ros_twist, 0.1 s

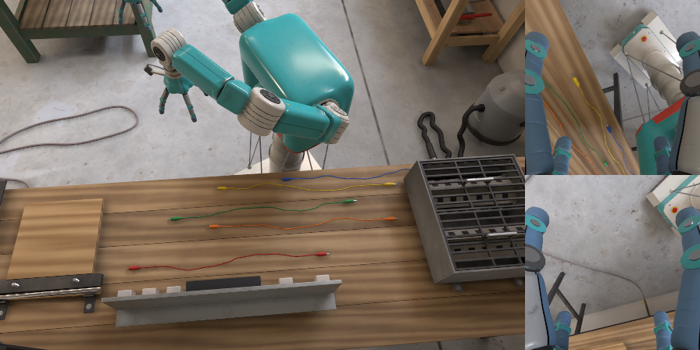R 403 -419 1142, 0 0 -100, 0 100 0, 126, tips 0 -73 123, 72 0 123, 0 72 123, -72 0 123. L 419 14 1140, 0 0 -100, 0 -100 0, 126, tips 0 73 123, 73 0 123, 0 -73 123, -73 0 123. Base. Camera 572 767 2015, -24 -42 -88, -88 48 1

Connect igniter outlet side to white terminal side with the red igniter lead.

right_twist: {linear: {x: 0.006, y: 0.000, z: -0.002}, angular: {x: 0.00, y: 0.00, z: 0.00}}
right_gripper: {position: 0.126}
right_thumb: {thumb_x: 0.000, thumb_y: 0.000, thumb_z: 0.000}
right_index: {index_x: 0.000, index_y: 0.000, index_z: 0.000}
right_middle: {middle_x: 0.000, middle_y: 0.000, middle_z: 0.000}
right_ring: {ring_x: 0.000, ring_y: 0.000, ring_z: 0.000}
left_twist: {linear: {x: 0.006, y: 0.000, z: -0.002}, angular: {x: 0.00, y: 0.00, z: 0.00}}
left_gripper: {position: 0.126}
left_thumb: {thumb_x: 0.000, thumb_y: 0.000, thumb_z: 0.000}
left_index: {index_x: 0.000, index_y: 0.000, index_z: 0.000}
left_middle: {middle_x: 0.000, middle_y: 0.000, middle_z: 0.000}
left_ring: {ring_x: 0.000, ring_y: 0.000, ring_z: 0.000}
cmd_vel: {linear: {x: 0.010, y: -0.002}, angular: {z: 0.03}}
